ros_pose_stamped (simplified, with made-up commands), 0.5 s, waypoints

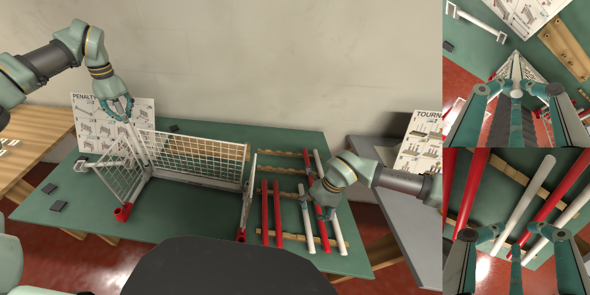R 449 -278 86, 0 0 -100, -1 -100 0, 44, tips 0 -30 147, 26 15 147, -26 15 147. L 566 414 331, 0 -1 -100, 94 -34 0, 14, tips 0 15 145, 13 -7 146, -13 -7 146. Base. Head 8 46. Camera 106 12 715, 68 10 -72, 14 -99 0
right_pose: {position: {x: 0.4485, y: -0.2780, z: 0.0859}, orientation: {x: 1.000, y: -0.005, z: -0.002, w: 0.001}}
right_gripper: {position: 0.0445}
right_thumb: {thumb_x: 0.0000, thumb_y: -0.0302, thumb_z: 0.1465}
right_index: {index_x: 0.0260, index_y: 0.0154, index_z: 0.1465}
right_middle: {middle_x: -0.0264, middle_y: 0.0148, middle_z: 0.1469}
left_pose: {position: {x: 0.5661, y: 0.4141, z: 0.3308}, orientation: {x: 0.818, y: 0.575, z: -0.003, w: 0.002}}
left_gripper: {position: 0.0139}
left_thumb: {thumb_x: 0.0000, thumb_y: 0.0154, thumb_z: 0.1453}
left_index: {index_x: 0.0126, index_y: -0.0074, index_z: 0.1458}
left_middle: {middle_x: -0.0128, middle_y: -0.0075, middle_z: 0.1463}
base: {forward: 0.0000, left: 0.0000, turn_left: 0.000}
head: {pan: 0.138, tilt: 0.803}

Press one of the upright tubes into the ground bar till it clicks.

right_pose: {position: {x: 0.4483, y: -0.2781, z: 0.0859}, orientation: {x: 1.000, y: -0.005, z: -0.002, w: 0.001}}
right_thumb: {thumb_x: 0.0000, thumb_y: -0.0308, thumb_z: 0.1469}
right_index: {index_x: 0.0266, index_y: 0.0150, index_z: 0.1465}
right_middle: {middle_x: -0.0261, middle_y: 0.0147, middle_z: 0.1468}
left_pose: {position: {x: 0.5655, y: 0.4143, z: 0.3233}, orientation: {x: 0.818, y: 0.575, z: -0.008, w: 0.000}}
left_gripper: {position: 0.0184}
left_thumb: {thumb_x: 0.0000, thumb_y: -0.0086, thumb_z: 0.1306}
left_index: {index_x: -0.0176, index_y: 0.0104, index_z: 0.1228}
left_middle: {middle_x: 0.0194, middle_y: 0.0107, middle_z: 0.1199}
